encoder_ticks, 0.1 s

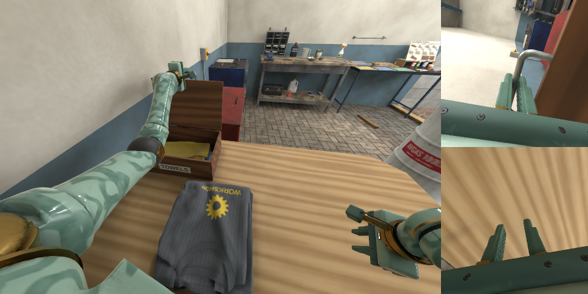R joints 52 58 -56 131 89 -110 8, 420 -245 946, 32 2 -95, 95 0 32, 30. L joints 69 19 13 52 29 -34 -103, 786 506 1212, 97 23 -2, -2 0 -100, 9. Torso joints 343. Base. Head 24 40. Camera 142 35 1390, 70 31 -64, 41 -91 0
2638,2711,1413,3539,3061,798,2142,30,2836,2262,2201,2643,2373,1660,880,9,343,0,0,2048,2321,2502

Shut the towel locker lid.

2638,2712,1413,3540,3061,798,2142,30,2792,2265,2213,2742,2417,1570,909,9,343,0,0,2048,2321,2502
